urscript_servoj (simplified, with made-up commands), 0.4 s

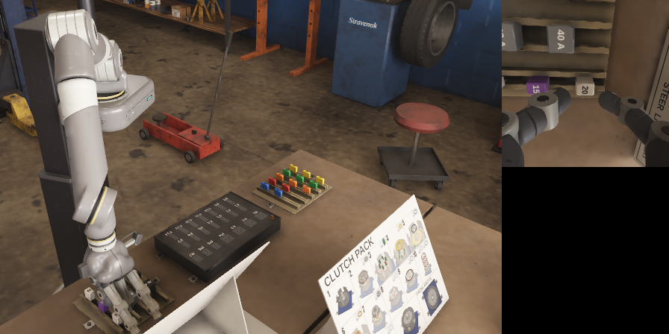R joints 68 57 7 85 -17 42 -43, 359 -561 79, 5 -3 -100, 89 -44 6, 29, tips 0 -28 176, 30 124 157, 0 24 178, -30 124 157. Torso joints 909. Base. Camera 878 -1318 983, -21 83 -52, 97 26 2
servoj([1.1797, 0.9866, 0.1226, 1.4813, -0.3020, 0.7308, -0.7546])
rq_move(207)
set_thumb([0.000, -0.028, 0.176])
set_index([0.030, 0.124, 0.157])
set_middle([0.000, 0.024, 0.178])
set_ring([-0.030, 0.124, 0.157])
set_torso([0.909])
set_base([0.000, 0.000, 0.0000])

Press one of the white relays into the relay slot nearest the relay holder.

servoj([1.1802, 1.0002, 0.1217, 1.4747, -0.3014, 0.7225, -0.7548])
set_thumb([0.000, -0.027, 0.176])
set_middle([0.000, 0.025, 0.178])
